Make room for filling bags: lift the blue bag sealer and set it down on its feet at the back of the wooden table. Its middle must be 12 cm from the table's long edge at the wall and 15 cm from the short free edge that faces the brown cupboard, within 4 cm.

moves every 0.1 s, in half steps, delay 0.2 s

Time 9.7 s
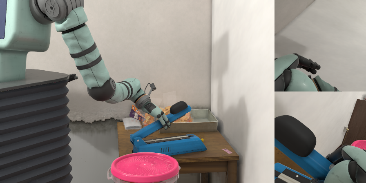C512 R523615660554582519534500406002t512532602i516550602m503543604e465567606 L419578701536482408417538460081t513510603i518411604m503411605e329552719

R524436517500478500500
R536458523500470500500e531488493
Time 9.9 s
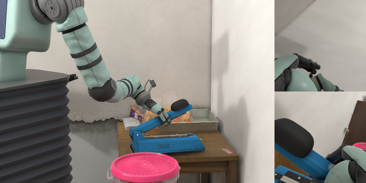C512 R524609661553582521537500407002t512532602i516550602m503543604e467566604 L419578701536482408417538460081t513510603i518411604m503411605e329552719

R543474525502466500500e531488493
R545484527502466500500e527488494
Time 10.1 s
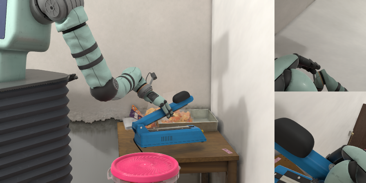C512 R527604663551582526545500411002t512532602i516550602m503542604e470565603 L419578701536482408417538460081t513510603i518411604m503411605e329552719

R545488527500466498500e526488496
R544488525500464498500e526488496
